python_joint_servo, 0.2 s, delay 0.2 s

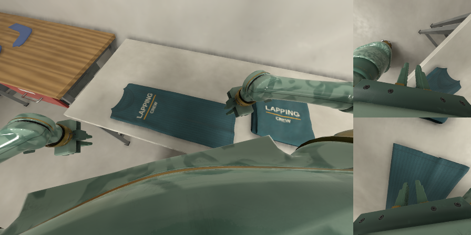R joints 39 76 -62 135 81 -90 -4, 328 -312 112, 17 0 -99, -99 0 -17, 18. L joints 31 75 -53 135 80 -92 -4, 324 314 112, 17 0 -99, 99 0 17, 18. Torso joints 376. Base. Camera 113 -14 592, 43 -10 -90, -22 -97 0
right.servo_j([0.689, 1.320, -1.079, 2.350, 1.405, -1.563, -0.062])
right.gripper.move(0.018)
left.servo_j([0.539, 1.312, -0.922, 2.360, 1.404, -1.597, -0.078])
left.gripper.move(0.018)
torso.move(0.376)
base.move(0.000, 0.000, 0.000)

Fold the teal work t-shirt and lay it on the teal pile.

right.servo_j([0.712, 1.274, -1.081, 2.327, 1.432, -1.604, -0.091])
right.gripper.move(0.056)
left.servo_j([0.563, 1.251, -0.936, 2.363, 1.421, -1.679, 0.024])
left.gripper.move(0.052)
